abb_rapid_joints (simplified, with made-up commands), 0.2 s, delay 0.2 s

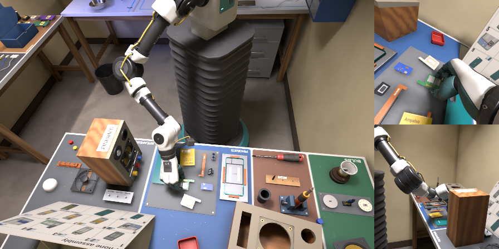R joints -26 49 92 12 -36 81, 344 -537 22, 20 16 -97, 64 -76 0, 20, tips 15 22 125, 15 71 126, 6 44 74, -10 40 66, -22 39 59. Torso joints 399. Base. Camera 650 -675 867, -49 33 -81, 66 75 -9
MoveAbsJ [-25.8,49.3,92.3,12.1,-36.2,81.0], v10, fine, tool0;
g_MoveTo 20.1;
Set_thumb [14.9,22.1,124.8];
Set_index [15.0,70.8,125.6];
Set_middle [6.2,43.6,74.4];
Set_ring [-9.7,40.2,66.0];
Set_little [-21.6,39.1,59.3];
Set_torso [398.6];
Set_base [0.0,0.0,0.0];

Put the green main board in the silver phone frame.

MoveAbsJ [-25.7,49.2,92.3,12.1,-36.2,80.9], v10, fine, tool0;
g_MoveTo 9.9;
Set_thumb [15.0,29.7,123.9];
Set_index [15.1,64.1,125.2];
Set_middle [6.1,43.6,72.4];
Set_ring [-9.7,40.2,64.0];
Set_little [-21.4,39.3,58.8];
Set_base [-0.1,-0.1,0.0];
